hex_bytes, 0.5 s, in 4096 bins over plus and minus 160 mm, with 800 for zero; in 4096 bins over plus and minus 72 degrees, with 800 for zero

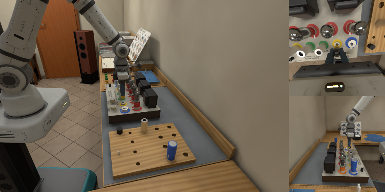R -104 396 760, 0 100 0, 24 0 -97, 19. Base. Camera 532, 1 48 88, 100 -3 0

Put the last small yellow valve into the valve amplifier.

80A80E876800800800FF0800800800
